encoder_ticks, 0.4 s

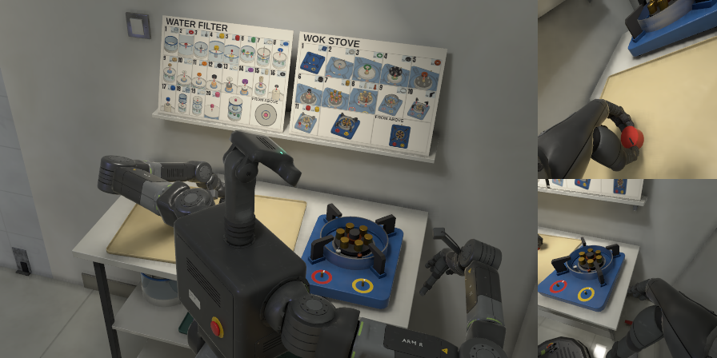R joints 81 52 -76 97 -76 60 -163, 477 -136 201, -35 36 -87, 83 55 -11, 96, tips 15 -12 123, 21 106 124, 4 106 125, -13 107 122, -28 104 102. L joints 106 107 -127 98 103 -34 -34, 317 553 33, 0 0 -100, -97 23 0, 29, tips 15 -24 124, 24 -68 125, 6 -68 125, -10 -41 57, -22 -40 52. Torso joints 301. Base. Camera -543 -887 1309, 48 68 -56, 82 -57 0
2971,2638,1183,3147,1184,2732,194,96,15,-12,123,21,106,124,4,106,125,-13,107,122,-28,104,102,3260,3268,598,3163,3220,1664,1667,29,15,-24,124,24,-68,125,6,-68,125,-10,-41,57,-22,-40,52,301,0,0,2048

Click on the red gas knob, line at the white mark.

2971,2637,1182,3147,1184,2732,194,96,15,-12,123,21,106,124,4,106,125,-13,107,122,-28,104,102,3266,3273,666,3209,3253,1557,1583,14,20,-60,111,21,-49,119,6,-53,119,-10,-42,56,-21,-41,52,301,0,0,2048
